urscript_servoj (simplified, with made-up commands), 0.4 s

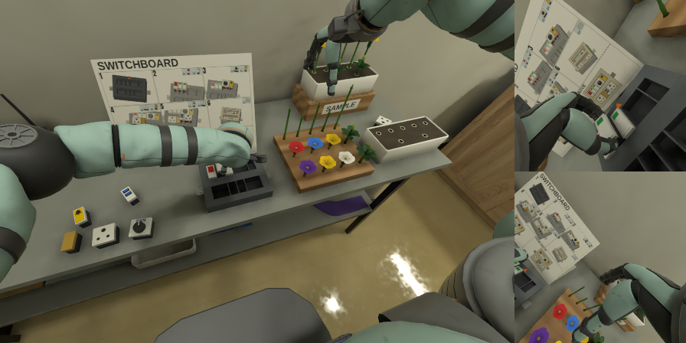R joints 84 88 -51 119 -128 95 -155, 487 -278 326, 0 0 -100, 100 0 0, 81, tips 13 -10 103, 18 89 104, 3 90 105. L joints 96 14 -94 79 79 -93 121, 529 -61 65, 1 18 -98, -100 -1 -2, 40, tips 12 -13 105, 17 -65 105, 4 -65 105. Torso joints 237. Base. Camera 138 -26 553, 56 -21 -80, -30 -95 4
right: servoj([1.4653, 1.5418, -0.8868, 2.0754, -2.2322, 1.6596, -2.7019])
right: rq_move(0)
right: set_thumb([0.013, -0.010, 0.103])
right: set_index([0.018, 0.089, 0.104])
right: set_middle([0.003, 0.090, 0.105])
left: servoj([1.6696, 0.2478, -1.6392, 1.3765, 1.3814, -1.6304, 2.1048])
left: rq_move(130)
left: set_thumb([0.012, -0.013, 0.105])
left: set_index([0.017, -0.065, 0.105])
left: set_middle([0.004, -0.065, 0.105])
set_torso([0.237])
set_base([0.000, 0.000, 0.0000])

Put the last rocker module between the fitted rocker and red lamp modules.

left: servoj([1.6280, 0.3131, -1.6229, 1.4506, 1.2895, -1.5385, 2.1393])
left: rq_move(176)
left: set_thumb([0.013, -0.034, 0.100])
left: set_index([0.017, -0.052, 0.103])
left: set_middle([0.003, -0.057, 0.103])
set_base([0.000, 0.000, -0.0001])
